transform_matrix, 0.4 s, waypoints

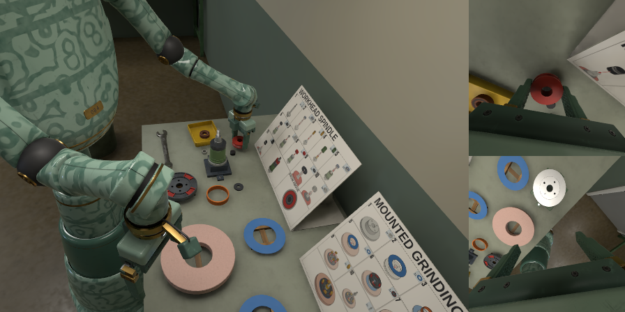R 469 -238 278, 0 0 -100, 0 -100 0, 110. L 371 444 31, -1 1 -100, 86 -52 -1, 57. Base. Camera 684 -469 811, -25 70 -67, 92 39 6
right matrix: 1.000 0.000 -0.002 0.469 0.000 -1.000 0.000 -0.238 -0.002 0.000 -1.000 0.278; gripper: 0.110
left matrix: 0.516 0.857 -0.009 0.371 0.857 -0.515 0.011 0.444 0.005 -0.013 -1.000 0.031; gripper: 0.057
base: 0.000 0.000 0.000

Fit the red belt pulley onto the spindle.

right matrix: 1.000 0.000 0.000 0.469 0.000 -1.000 0.000 -0.239 0.000 0.000 -1.000 0.278
left matrix: 0.515 0.857 -0.008 0.369 0.857 -0.515 0.011 0.431 0.006 -0.012 -1.000 0.128; gripper: 0.047
